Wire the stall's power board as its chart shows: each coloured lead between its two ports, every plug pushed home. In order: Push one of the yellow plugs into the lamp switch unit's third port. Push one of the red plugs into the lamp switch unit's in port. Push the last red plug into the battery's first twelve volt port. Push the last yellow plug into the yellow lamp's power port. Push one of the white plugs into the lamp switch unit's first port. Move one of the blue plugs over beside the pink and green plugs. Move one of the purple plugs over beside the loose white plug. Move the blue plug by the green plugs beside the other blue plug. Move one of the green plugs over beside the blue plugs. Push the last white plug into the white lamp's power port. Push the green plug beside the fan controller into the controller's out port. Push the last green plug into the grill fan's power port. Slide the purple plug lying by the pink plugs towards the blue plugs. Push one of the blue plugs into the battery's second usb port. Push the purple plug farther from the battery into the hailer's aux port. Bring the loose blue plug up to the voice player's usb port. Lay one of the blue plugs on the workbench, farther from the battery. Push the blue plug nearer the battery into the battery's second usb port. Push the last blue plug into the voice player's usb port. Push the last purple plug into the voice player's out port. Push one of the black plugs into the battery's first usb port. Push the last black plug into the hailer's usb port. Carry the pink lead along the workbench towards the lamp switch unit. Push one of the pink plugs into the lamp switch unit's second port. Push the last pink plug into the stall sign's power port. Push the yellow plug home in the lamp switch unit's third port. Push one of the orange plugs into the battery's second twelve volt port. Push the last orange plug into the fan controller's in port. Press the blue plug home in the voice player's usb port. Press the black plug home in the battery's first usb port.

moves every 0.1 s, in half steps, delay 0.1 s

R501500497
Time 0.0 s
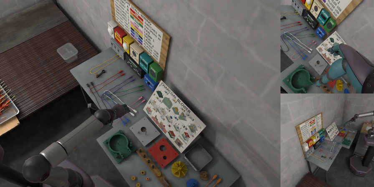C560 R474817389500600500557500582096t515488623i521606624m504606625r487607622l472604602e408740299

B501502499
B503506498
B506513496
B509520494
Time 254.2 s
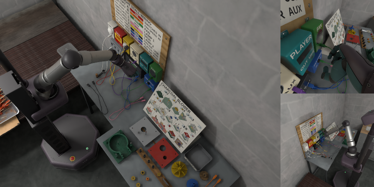C560 R499860494542585532564497423014t517527607i517568608m507543573r490540566l478540559e415763445

R387578495500478500500i500499500
R392590500500480500500
R393592503502480499500
R394594505501480497500
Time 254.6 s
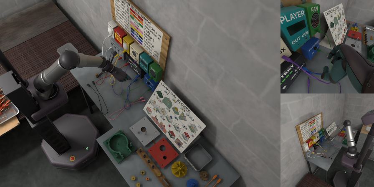C560 R481872493538585536573497431014t517527606i517567608m507544574r490540566l478540559e412761444

R398592510501478497500
R421590529501476497500e564568508
R455582549502472499500
R508560570502474499500
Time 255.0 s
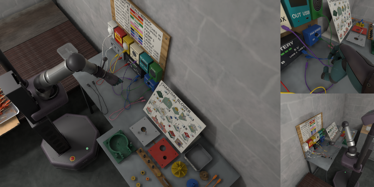C560 R467886496534585541580496440013t517527606i517567608m507544574r490540566l478540559e420768445

R553536582502474499500
R587516585501476497500
R604508574501476497500
R612504534501476497500e521530487
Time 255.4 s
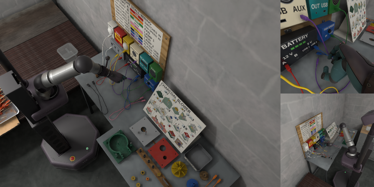C560 R474893508529584546588496452013t517527606i517567608m507544574r490540566l478540559e427777449

R612506488501476497500
R601520445501476497500l500499501
R582536427503478497500
R556550436502482499500
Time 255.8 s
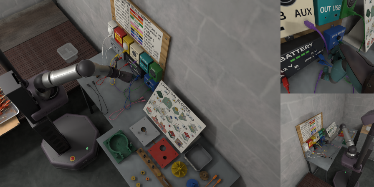C560 R491895508523584549593495464013t517527606i517567608m507544574r490540566l478539560e430782445

R534550456502486499500
R514536477
R504520490
R500506496
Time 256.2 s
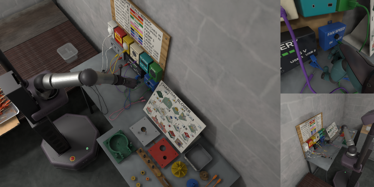C560 R496902501520583552596495471013t517527606i517567608m507544574r490540566l478539560e434790436

hold
hold
hold
R500502506498508501500
R501506513498516501500
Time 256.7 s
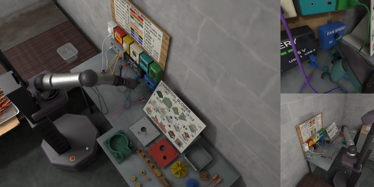C560 R497903501520583552596495471013t517527606i517567608m507544574r490540566l478539560e434791435

R500510520496522502500
R498512522494524502500
R498514522494526502500
R500514522494526502500e506508562
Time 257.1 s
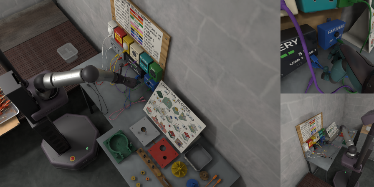C560 R497905504524584548592496461013t517527606i517567608m507544574r490540566l478539560e435791442

R500514522494528502500e506512560
R500514522493528505500e505514559
R501512523493528505500
R504512524494528502500
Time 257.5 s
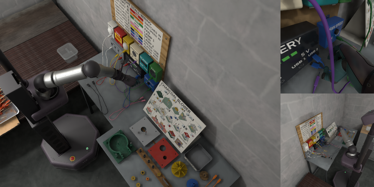C560 R498907507530586541585496448013t516527606i517567608m507544574r490540566l478539560e436793451

R504514524494528502500t502500500
R504516524494528502500
R504516524494526502500t502499501
R504518526494526502500
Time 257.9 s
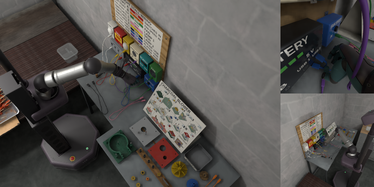C560 R499909510534588534576495436012t516528605i517567608m507544574r490540566l478539560e436796460

R506526524t503498502
R508530518496512502500t501499501
R505524511t499500500
Rm499499502
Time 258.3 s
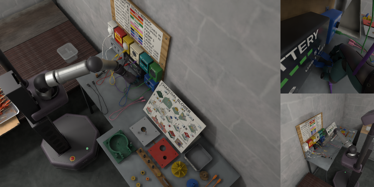C560 R500913513536589529570495429014t518526607i517567608m507544573r490540566l478539560e437801466

hold
hold
Rm500500503
hold
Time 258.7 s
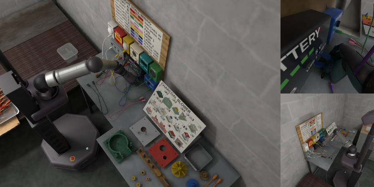C560 R500914513536589528569495428013t517527606i517567608m506543573r490540566l478539560e437802467

hold
R501504502500500500500t499498501i500501500
Rt499497502
R497494499m501500502
R491478495
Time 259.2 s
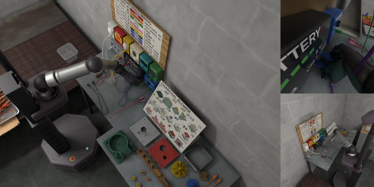C560 R500914513536589528569495428013t517527605i517568608m506543574r490540566l478539560e437802467

R481458486t500497502
R469442472t500499500
R463438463t500501499
R463448463
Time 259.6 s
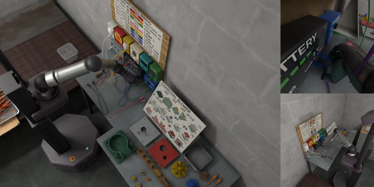C560 R498910512536589528569495428016t517524607i517568608m507543576r490540566l478539560e436797465

R471464473m499500499
R482480484
Rm500500499
Rm500500499
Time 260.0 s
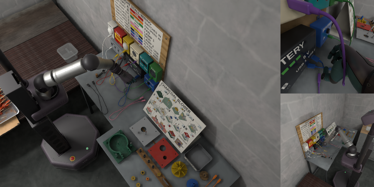C560 R493903507536589528569495428015t517525606i517568608m506543575r490540566l478539560e434790462

hold
hold
R502498504504496498500t500502499i500498499l501500499
R503498507507494495500t501504499i501496499m500500498r500500498l501501498
R504500514510490492500t501501500i500499500m501500500r499500500l501500500
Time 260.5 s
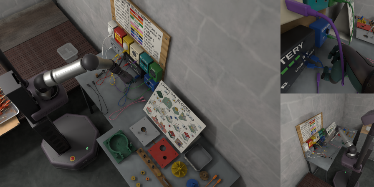C560 R493903507536589529570495429013t517527606i517567607m506543574r490540566l479539559e433789461

R504500516512488488500t500499501m500500501r500500501l500500501
R504500514511488489500r500500501
R503500512509490490500
R500500506506492493500
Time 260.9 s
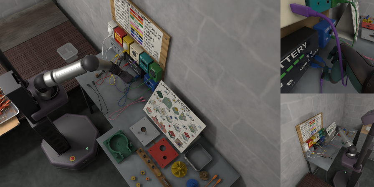C560 R494903510539585536574495433013t517527607i517566607m506543574r490540566l479539560e434790460

hold
R500498500502498499500
hold
hold
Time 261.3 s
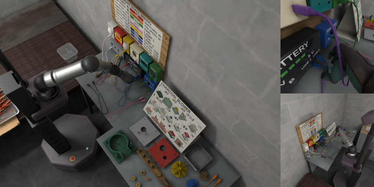C560 R494903511539583539576495435013t517527607i517567607m506543574r490540566l479539560e434791460

hold
R480492484
R458484468e492478475
R429474445e484460461
R411466431e476448454
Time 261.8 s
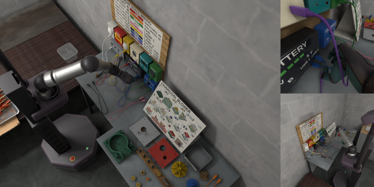C560 R492902509539583539575495435013t517527607i517567607m506543574r490540566l479539560e434789458

R398462421e468440450
R392460417e465440452
R391460415e461442453
R395462418e460446456
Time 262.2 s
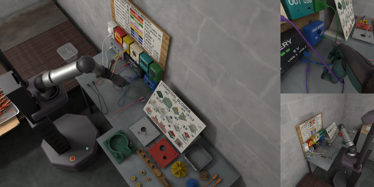C560 R478896498540583539575495435013t517527607i517567607m506543574r490540566l479539560e429780451

R411468431
R430476447t500500499
R456486468
R476492484
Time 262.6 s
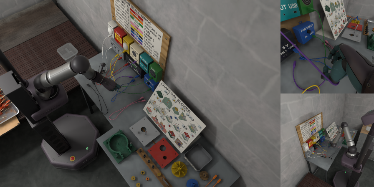C560 R463891486539583539575495434013t518527606i517567607m506543574r490540566l479539560e424772445

Rt499500500
hold
hold
hold
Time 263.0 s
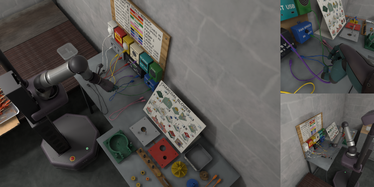C560 R461890485539583539575495435013t517527606i517567607m506543574r490540566l479539560e423771444

Rt500499502i499502503
Rt501492510i498510512
Rt502482517i497525517
Rt498468514i499532511
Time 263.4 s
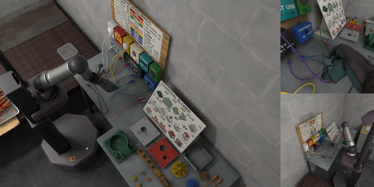C560 R461890484539583539575495435017t518525610i516571613m506543574r490540566l479539560e422771444

Rt500471507i501525503
Rt498482500i501511499
Rt498493498i500503499
Rt498497499
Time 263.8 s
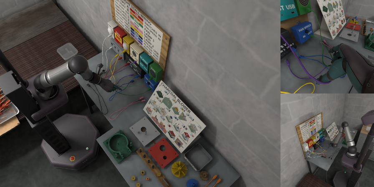C560 R461890485539583539576495435068t518491624i515605624m506543574r490540566l479539560e422771444

hold
Rt499498500i500503499
R500500500t499508501i500496500
R506500510t500511502i500488501
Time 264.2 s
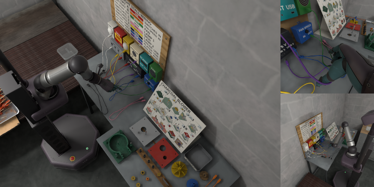C560 R461890485539583539576495435070t515488623i515603625m506543574r490540566l479539560e422771444

R517502521502498499500t500514501
R529502538i500493499
R538504549504498498500i500492499
R543504558504496500500t500505499i500490500
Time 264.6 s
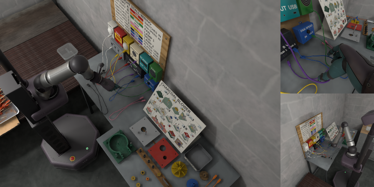C560 R463890487539583540576495435048t515503626i515590626m506543574r490540566l479539560e423772445

R547506561504496500500t500510500i500489500
R549504562504496500500t500511500i500488500e517524521
R550504564504496498500t500510500i500488500
R551504565504496498500t500509500i500487500
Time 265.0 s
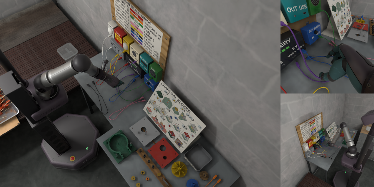C560 R470891497539582542577496436032t515512625i515576626m506543574r490540566l479539560e426775449

R551504565506496498500t500509500i500494500
R552506563t500510500i500495500
R554506558506496500500t500501499i500495499
R559506538t501508498i502486497m500500498r500500498l500500498
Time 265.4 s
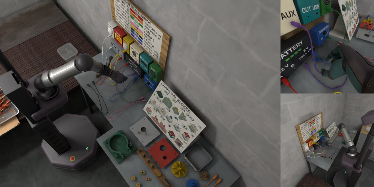C560 R479892507538581545578497438016t515524625i515566626m506543574r490540566l479539560e428779453

R561506516506496500500t500502499i500497499m500501500r500500499l501500500
R555512492506496500500t501511498i501493498m500500499r500500499l500500499
R545522479t500500501i499507501m500500501r500500501l500500501
R534528477504496498500t500502500i500499500
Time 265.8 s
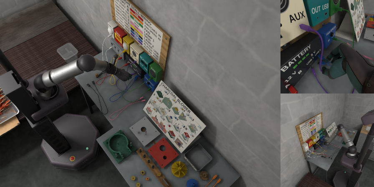C560 R488894512537580548580499439005t515530623i516557624m506544574r490540565l479539559e431783454

R522528484t500498501i499507501e518532482
R511520491t500499501i499505501
hold
hold
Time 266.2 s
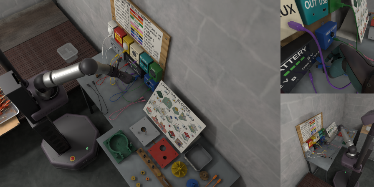C560 R493898509537579550581500441007t515530624i516562625m506544574r490540566l478539560e433787451

hold
hold
hold
hold
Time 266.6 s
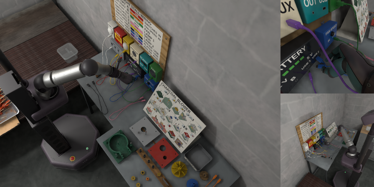C560 R493899509537579550581500441009t515530625i515563625m506544574r490540566l478539560e434788451

R481494486
R462488470
R435482447
R416476433
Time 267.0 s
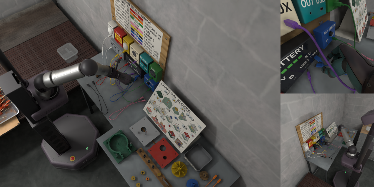C560 R490898507537579550581500441009t515530625i515563625m506544574r490540566l478539560e433787450

R401474424
R397472419e467456442
R395472420
R401474422
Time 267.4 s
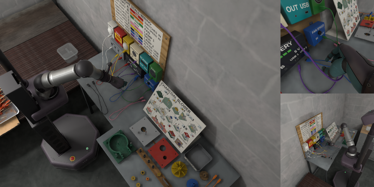C560 R475894495537579550581500441009t515530625i515563625m506544574r490540566l478539560e429780443

R415478436
R434484451
R460490471
R479494485
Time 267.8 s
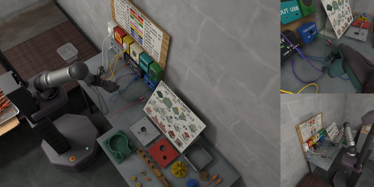C560 R462891485537579550581500441008t515530625i515563625m506544574r490540566l478539560e424774436

hold
hold
hold
hold
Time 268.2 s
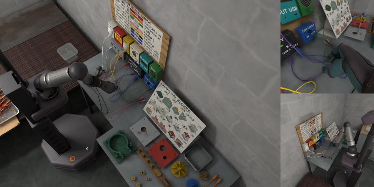C560 R461890484537579550581500441008t515530625i515563625m506544574r490540566l478539560e423773435

Rt500499500i500503501
Rt499490501i499513502
Rt499475502i499526502
Rt500468500i499530499
Rt501470497i501527496
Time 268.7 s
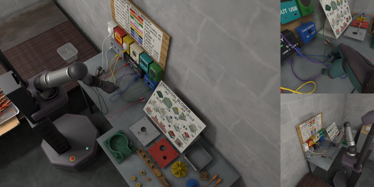C560 R461890484537579550581500441027t514519626i514578628m506544574r490540566l478539560e423773435

Rt501481496
Ri501508498
hold
Rt500499500
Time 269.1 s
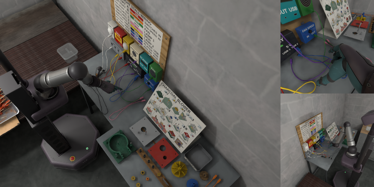C560 R461890484537579550581500441070t515489623i515605624m506544574r490540566l478539560e423773435

hold
R500500500t500511502i500495502
R507500512t500517500i500489502
R518502527498500501500t500515498i500489501
R530502546494500502500t500510492i500488496
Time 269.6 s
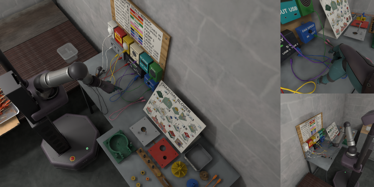C560 R461890484537579550581500441058t515498624i515599626m506544574r490540566l478539560e423773435

R538504560493502503500t500512485i499490491
R544504570493502503500t500510486i500487483e515510557
R547504576493502503500t501511491i501489487e517514556
R549504577493502503500t501510496i502490492
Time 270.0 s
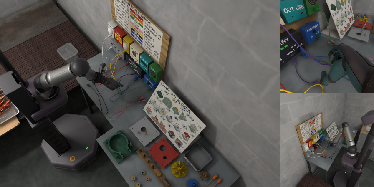C560 R467891493536581547580499440033t516515610i515582615m506544574r490540566l478539560e425774442

R549504577491502504500t501506498i502490498
R551504576491502504500i501494499
R554504573491502504500i500496500
R561504559491502504500i500498500
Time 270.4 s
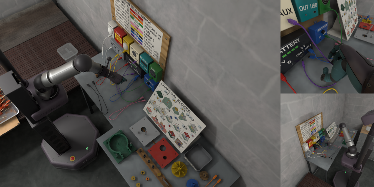C560 R475892505535583543580498439018t517523606i517569607m506544574r490540566l478539560e427777451

R567504537489502505500t500503500
R567510500489502505500t500500501
R561518470489502505500t500503500i500496499m500500499r500500499l501500499e514522492
R546530459491502504500i500499500m500499500r500500501l501500500
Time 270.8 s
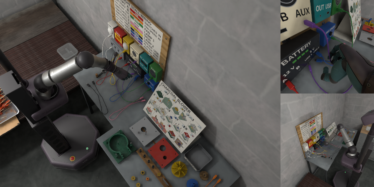C560 R485893512533587538579496439015t517525606i517567608m506544574r490540566l478539560e429780458

R532542463493502503500t501505499i501496499m500500499r500500499l500500499
R520546474494502502500t501501500i500502500m500500501r500500501l500500501
R511540485t500499500
R503526492498500501500i499502501
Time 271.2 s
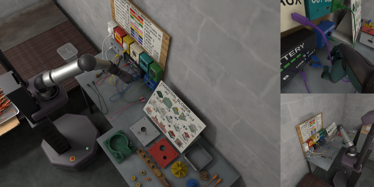C560 R491899506532589533578495438010t518528606i518565607m506543574r490540566l479539559e431785457

R500512496
hold
Rr500500499
hold
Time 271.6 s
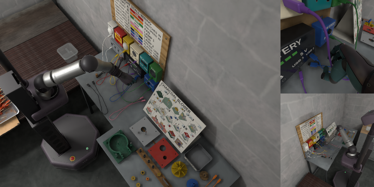C560 R492903505531589532579495438013t517527606i517567608m506543575r490540566l479539560e433787457

hold
R506510508503496497500
R514522518507492495500
R522534528512488493500
R524540531513486490500
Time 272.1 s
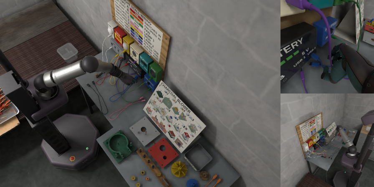C560 R493905507532588535580495440013t517527606i517567608m506543575r490540566l479539560e434789457

R524542531513486490500
R521542530511488491500
R516538524508492494500
R511534517
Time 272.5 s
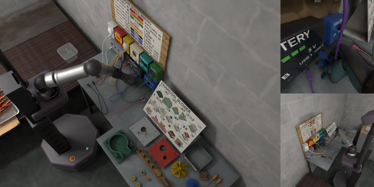C560 R497911512533584543584495446013t517527606i517567608m506543575r490540566l479539560e437797457

R506522510
hold
hold
hold
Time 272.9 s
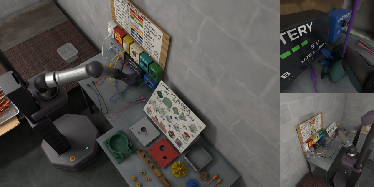C560 R499915514533583544584495446013t517527606i517567608m506543575r490540566l479539560e439802458

hold
hold
hold
Rm500501500
